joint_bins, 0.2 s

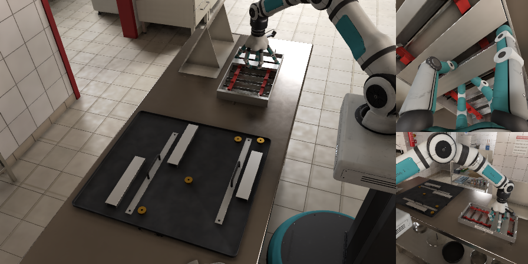R joints 44 55 70 1 55 -135, 538 -460 43, 0 2 -100, -1 100 2, 40, tips 0 -29 146, 95 -31 143, 16 22 146, -17 21 146, -96 -32 142. Torso joints 742. Base. Camera 278 907 933, 27 -67 -69, -94 -34 -4

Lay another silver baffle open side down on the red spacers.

128 128 128 128 128 128 41 128 116 133 128 128 128 126 135 130 129 136 131 128 128 128 128 128 128 128
